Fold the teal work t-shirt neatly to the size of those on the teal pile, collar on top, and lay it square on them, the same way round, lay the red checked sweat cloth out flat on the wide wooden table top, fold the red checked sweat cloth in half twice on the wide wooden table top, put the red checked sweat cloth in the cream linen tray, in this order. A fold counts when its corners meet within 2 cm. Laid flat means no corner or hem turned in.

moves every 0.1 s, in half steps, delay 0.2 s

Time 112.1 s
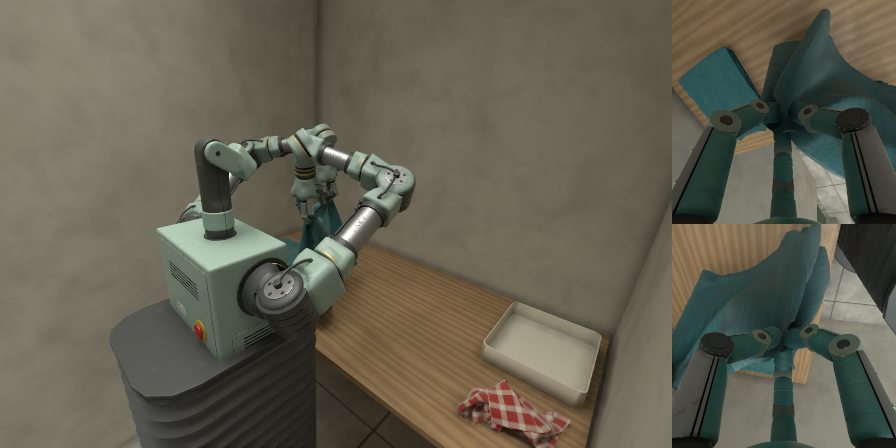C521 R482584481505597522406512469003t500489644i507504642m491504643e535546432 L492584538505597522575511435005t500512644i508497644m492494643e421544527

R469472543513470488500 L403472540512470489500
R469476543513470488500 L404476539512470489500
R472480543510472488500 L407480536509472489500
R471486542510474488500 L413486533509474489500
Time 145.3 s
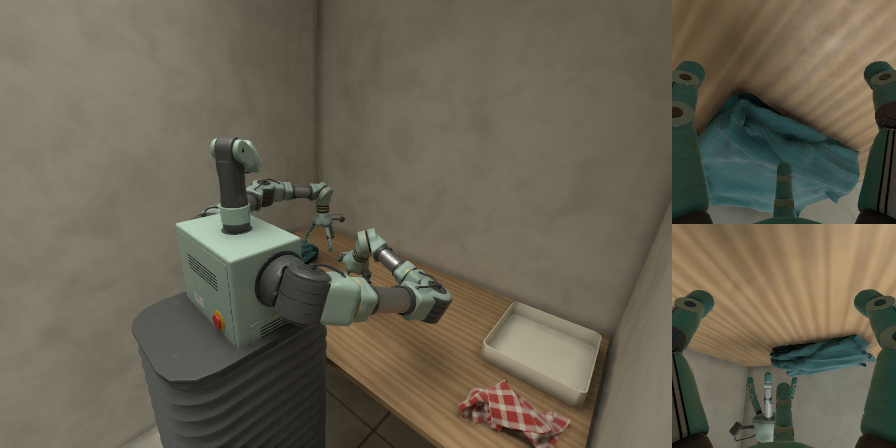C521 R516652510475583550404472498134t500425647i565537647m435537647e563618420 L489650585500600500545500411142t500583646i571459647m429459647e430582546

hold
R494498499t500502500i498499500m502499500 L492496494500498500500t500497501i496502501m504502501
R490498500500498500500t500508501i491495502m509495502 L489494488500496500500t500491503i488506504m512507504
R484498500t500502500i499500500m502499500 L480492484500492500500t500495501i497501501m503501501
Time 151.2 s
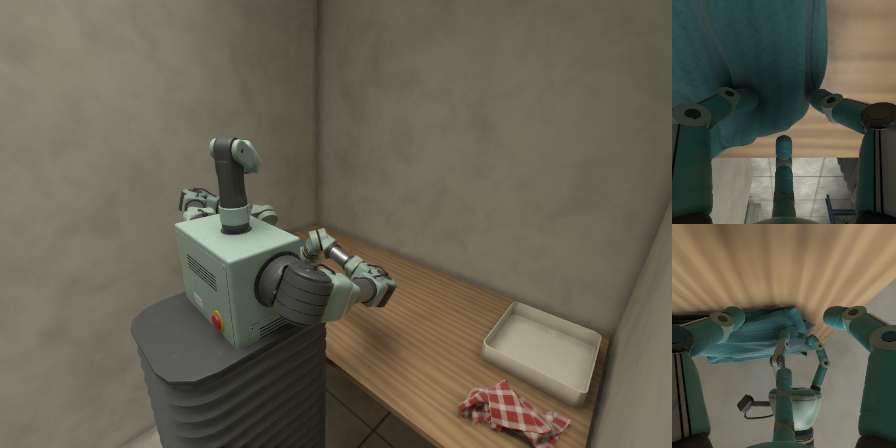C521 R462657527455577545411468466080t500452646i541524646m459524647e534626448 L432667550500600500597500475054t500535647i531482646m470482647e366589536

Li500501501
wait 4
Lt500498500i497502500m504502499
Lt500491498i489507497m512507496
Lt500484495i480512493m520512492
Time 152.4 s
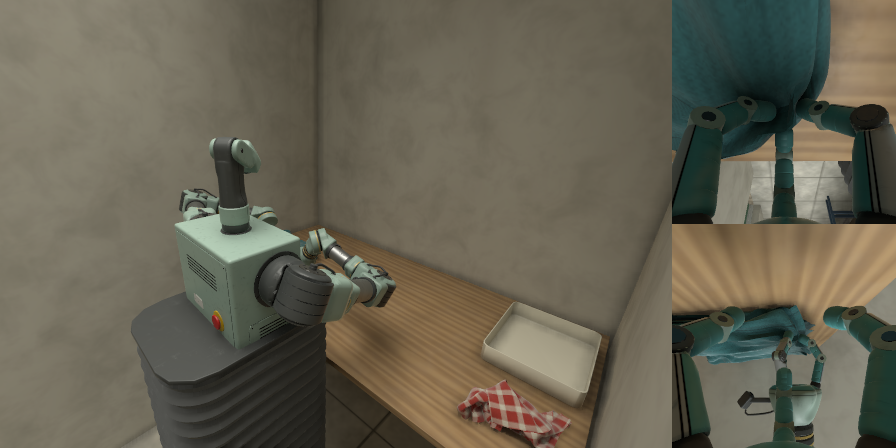C521 R462657527455577545412468466080t500452646i541524646m459524647e534626448 L432669550500600500597500475015t500519642i512493640m488493640e366590537

Lt500505503i507496504m494496504
Lt500509503i511494504m489494504
Lt500509503i511494504m489493504
Lt500506501i511494503m492495502
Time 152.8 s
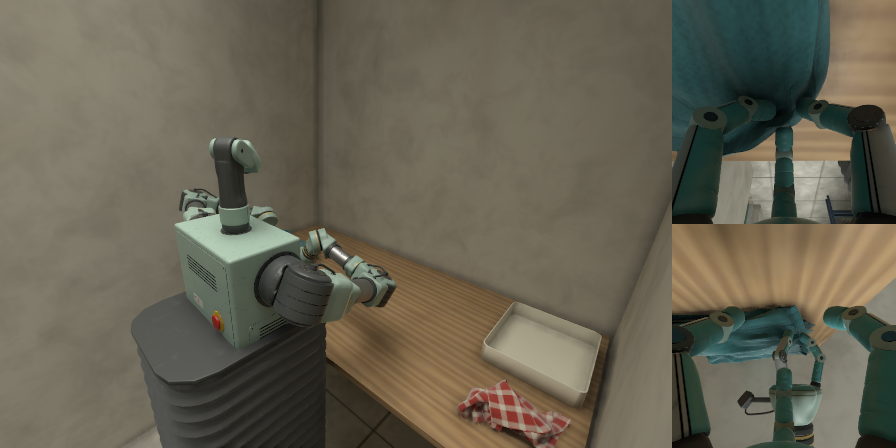C521 R462657527455577545411468466080t500452646i541524646m459524647e534626448 L432669550500600500597500474023t500522645i516491643m484491644e366590537

L500498498i509495503
Li508495503
Li508495502
Lt500498500i500500501m503502499
Lt500492498i491505497m511506496
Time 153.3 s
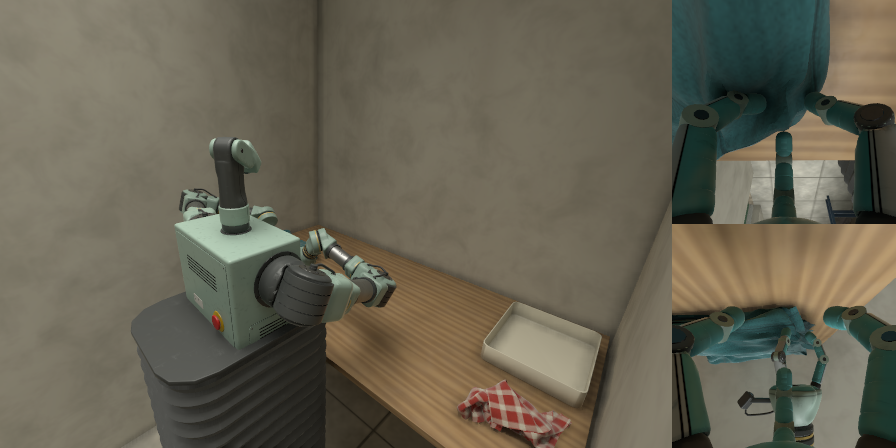C521 R462657527455577545411468466080t500452646i541524646m459524647e534626448 L432668550500600500597500474042t500530646i524486646m474485647e366590537

Lt500486495i483510493m518510492
Lt500486495i483510492m517510492
Lt500488496i486508494m514508494
Lt500495499i495503499m505503499
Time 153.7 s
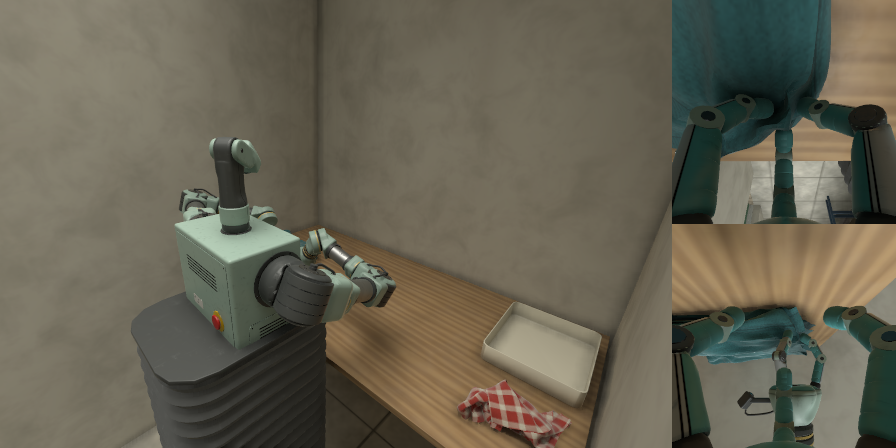C521 R462657527455577545411468466080t500452646i541524646m459524647e534626448 L432669551500600500597500475017t500519643i514492642m487492641e366590537

Li497501501m503502501
Lt500500502i500499502m500500502
Lt500497500i497501499m504502499
Lt500498500i497501500m503501499
Lt500493498i492504497m508504497
Lt500494498
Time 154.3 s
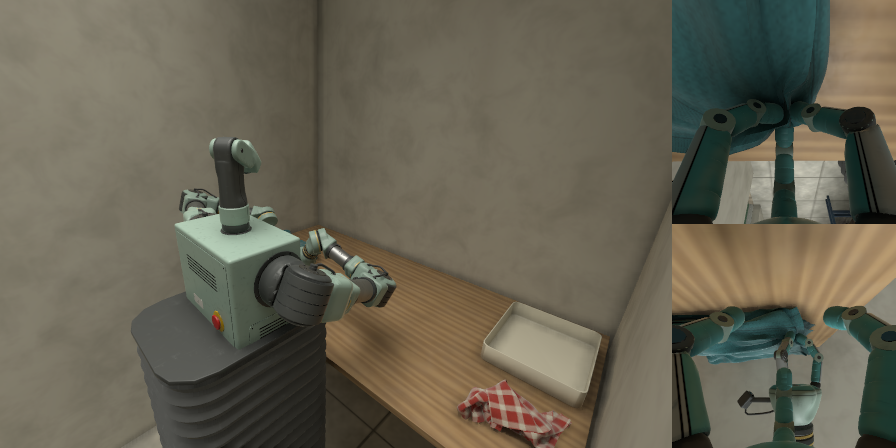C521 R462657527455577545411468466080t500452646i541524646m459524647e534626448 L432669550500600500597500474006t500513643i508496642m491495642e366590537

Lt500488494i486507491m514508491
Lt500486492i483509488m517509488
Lt500481489i477512483m523512482
Lt500480488i476513482m524512481
Li476513481
Lm524513481
Lt500480488
hold
hold
Lt500480487
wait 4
L500490498
L500482500502502500500
L500470502504506501500
L499460504504508501500
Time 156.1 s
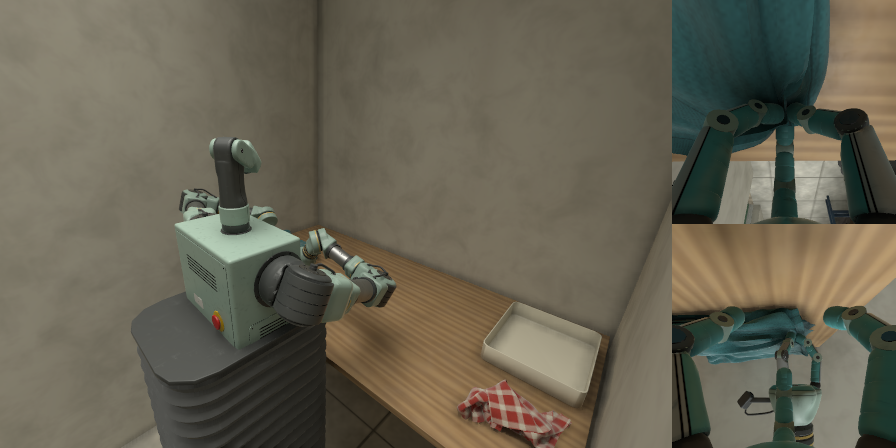C521 R462657527455577545411468466080t500452646i541524646m459524647e534626448 L432668550500600500597500475002t500511644i508496642m493497642e366590537

Re500500500 L500448508504510501500e500480500
L500440510504512501500
L502432516507514503500
L502428520509516502500
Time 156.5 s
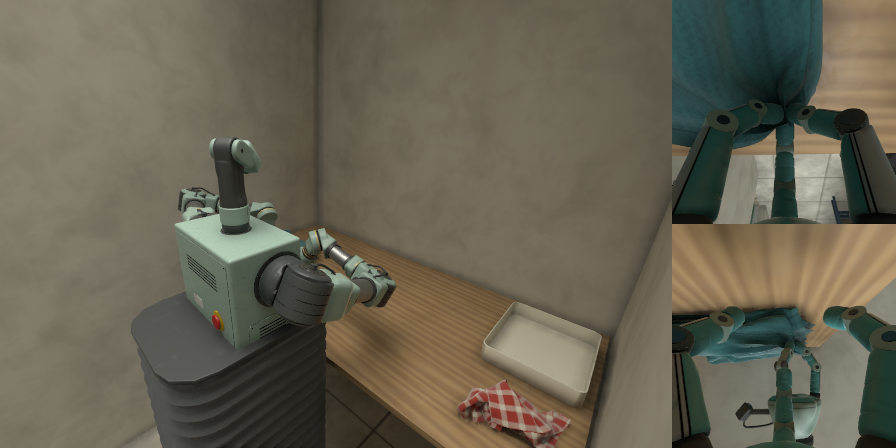C521 R462657527455577545411468466080t500452646i541524646m459524647e534626448 L432663552500600502596501471002t500511644i508496642m493497642e365588536

L502428526509516502500
L502428528509516502500
L503430532507516503500
L504430536507516503500
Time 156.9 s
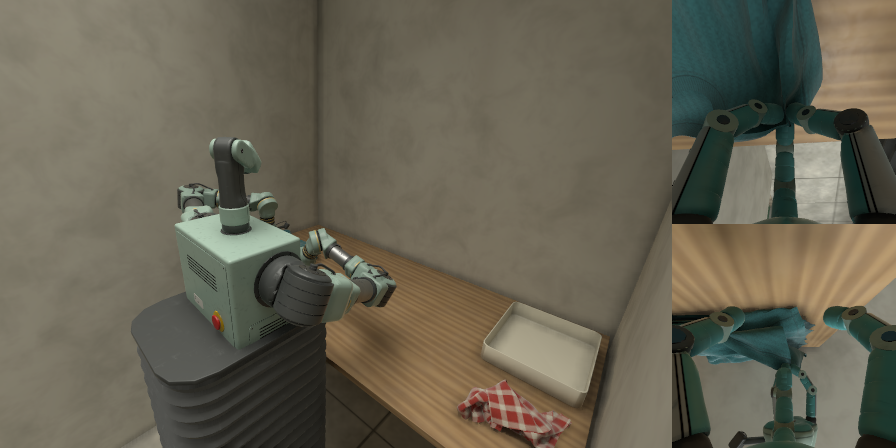C521 R462657527455577545411468466080t500452646i541524646m459524647e534626448 L432652555499600506593503463002t500511644i508496642m493497642e365585536

L505430542507516503500
L504432546509516502500
L505434550509516502500
L505436552509516502500
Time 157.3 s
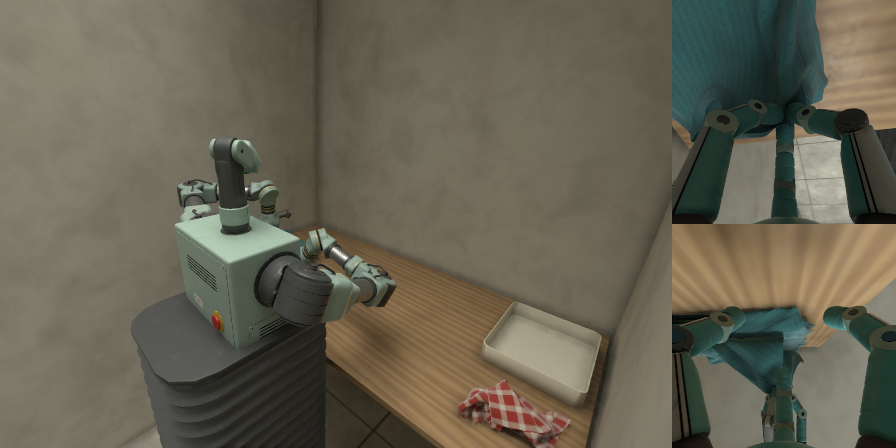C521 R462657527455577545411468466080t500452646i541524646m459524647e534626448 L433641562499599510589505455002t500511644i508496642m493497642e366582536

L509438557509516502500
L507440560509516502500
L510444561509516502500
L507448560507516503500
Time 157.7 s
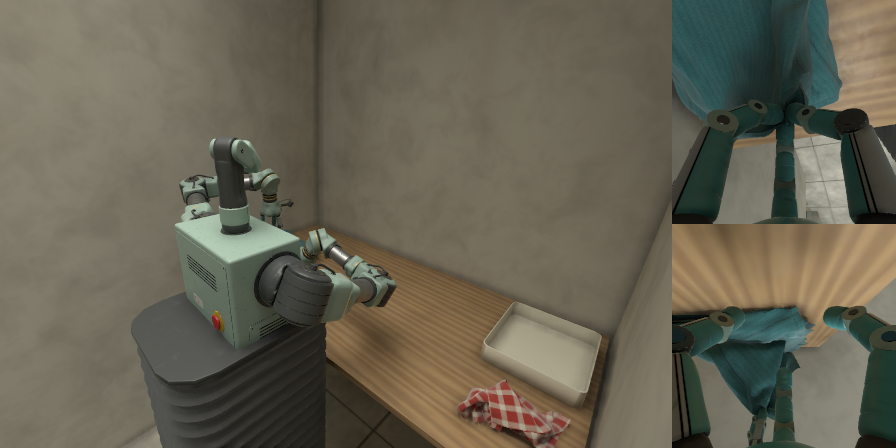C521 R462657527455577545411468466080t500452646i541524646m459524647e534626448 L434630571499599515584508447002t500511644i508496642m493497642e369578537

L508454554507514503500
L506460546507510503500
L506468536506508501500
L504478526504506501500
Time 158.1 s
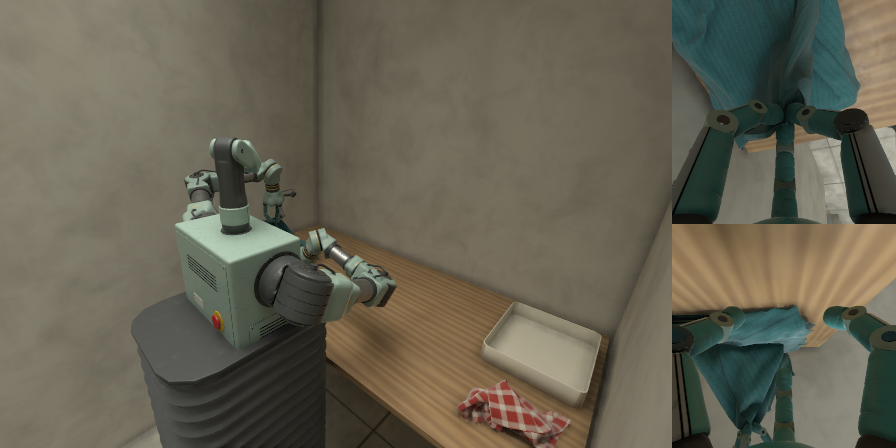C521 R462657527455577545411468466080t500452646i541524646m459524647e534626448 L436622582500598518579512440002t500511644i508496642m493497642e374574539

L502486516
hold
L500494500
hold
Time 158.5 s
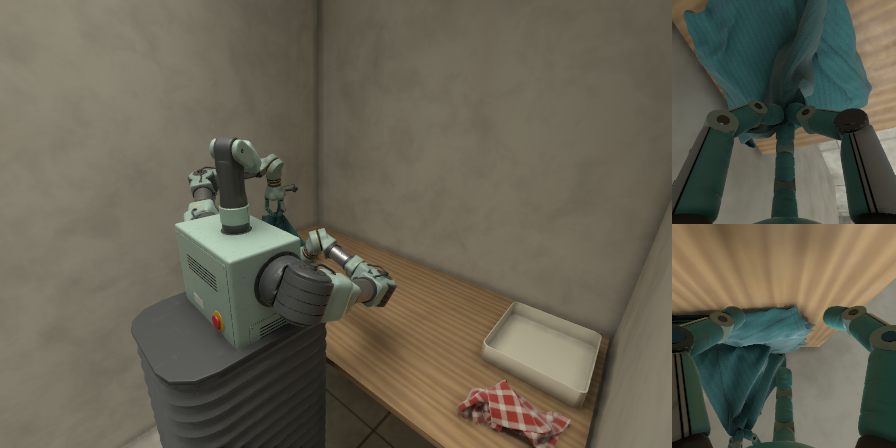C521 R462657527455577545411468466080t500452646i541524646m459524647e534626448 L437618588500598521576514437002t500511644i508496642m493497642e377572540

hold
hold
hold
hold
hold
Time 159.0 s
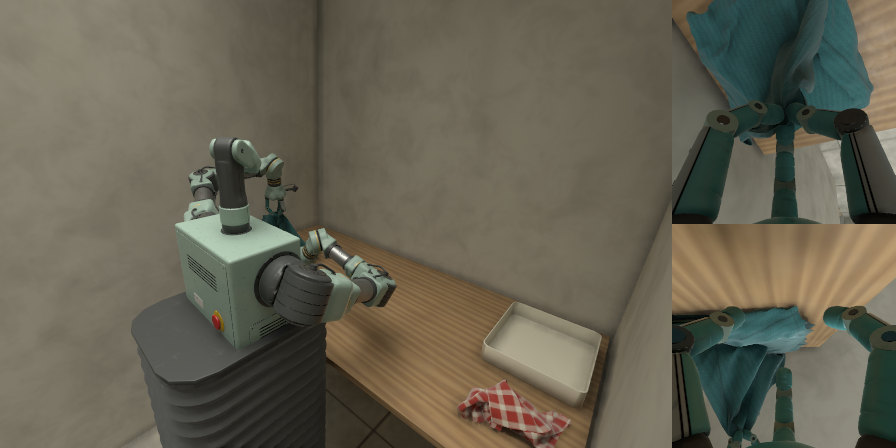C521 R462657527455577545411468466080t500452646i541524646m459524647e534626448 L437618588500598521576514437002t500511644i508496642m493497642e377571540

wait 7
L501496496
L503496493 B500502500
L508496488 B500504500
L511496485 B500508500
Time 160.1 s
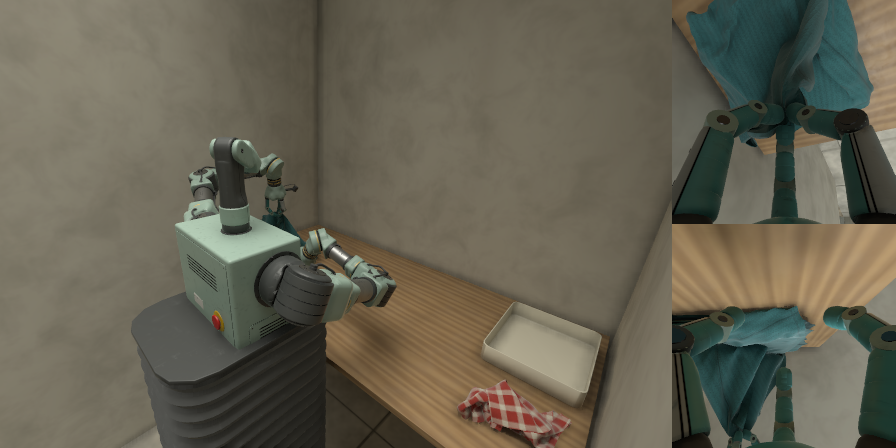C521 R462657527455577545411468466080t500452646i541524646m459524647e534626448 L437618588500598521576514437002t500511644i508496642m493497642e377571540

L515498482 B500510500
L520498479 B500513499
L523498474 B500514499
L526496472 B500515500
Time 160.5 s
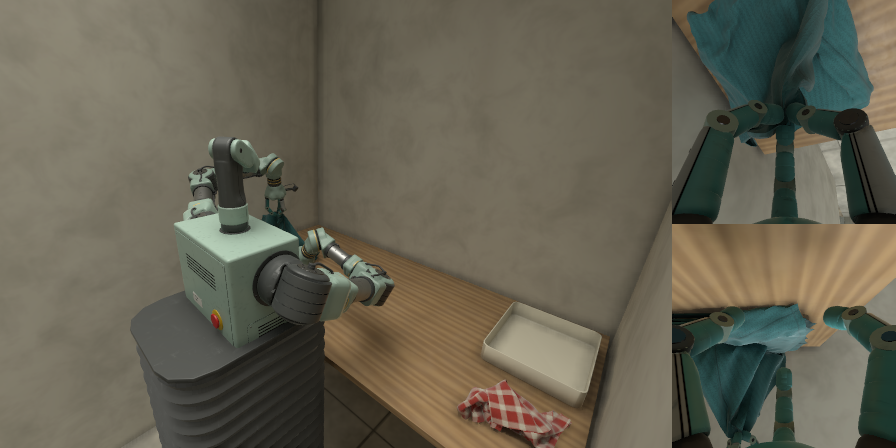C521 R460657529455577545412468466080t500452646i541524646m459524647e532626450 L437618588500598521576514437002t500511644i508496642m493497642e375571542

L528496469 B500516500
L528496469 B500516500
L528496469 B500516499
L524496472 B500515500
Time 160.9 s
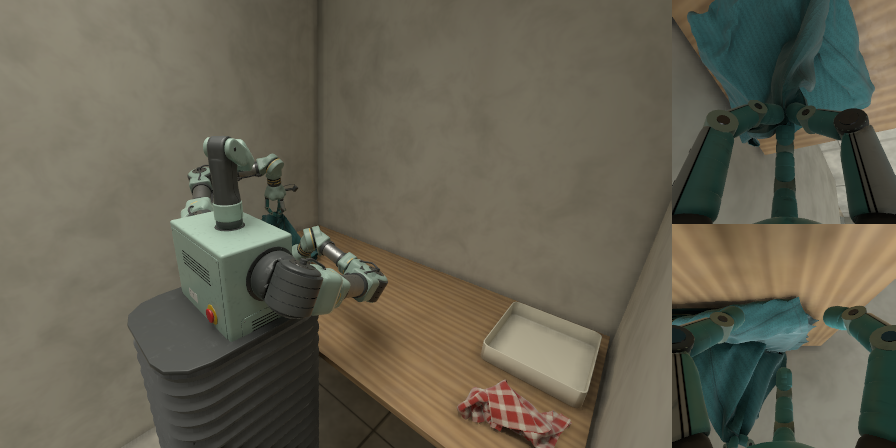C521 R456657533455577545411468466080t500452646i541524646m459524647e528626454 L437618589500598521576514437002t500511644i508496642m493497642e373571547

L525494474 B500513500
L519496477 B500511500
L516496480 B500509500
L513496483 B500507500
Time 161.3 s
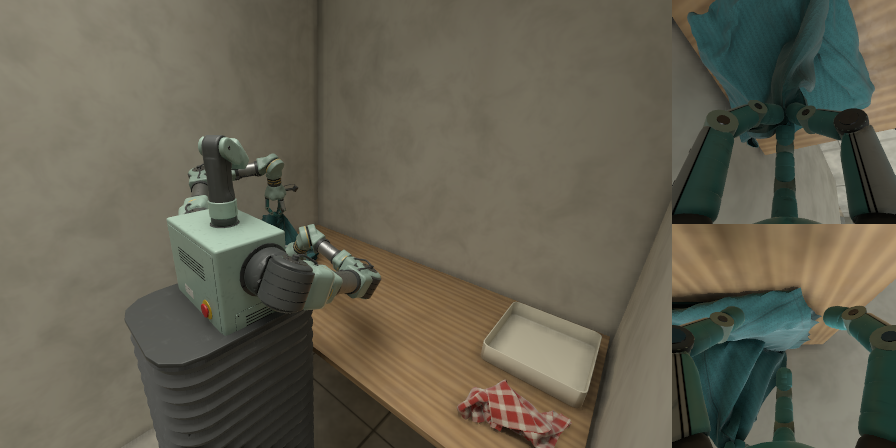C521 R452657538455577545411468467080t500452646i541524646m459524647e524626459 L437618589500598521576514437002t500511644i508496642m493497642e371570552

hold
L505496493
hold
hold
